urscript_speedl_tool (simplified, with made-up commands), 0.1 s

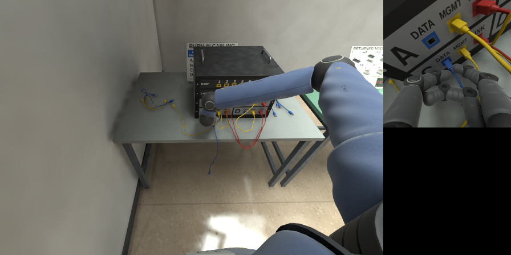R 110 710 778, 14 62 77, 78 41 -47, 0, tips 0 -2 168, 15 20 176, -15 -25 119. Base. Head -14 46. Camera 1572, 0 73 69, 100 0 0

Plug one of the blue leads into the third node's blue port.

speedl(in_tool([0.003, -0.006, -0.003, 0.00, 0.00, 0.00]), a=5)
rq_move(255)
set_thumb([0.000, 0.000, 0.000])
set_index([0.000, 0.000, 0.000])
set_middle([0.000, 0.000, 0.000])
set_base([-0.002, 0.001, -0.01])
set_head([0.00, 0.00])
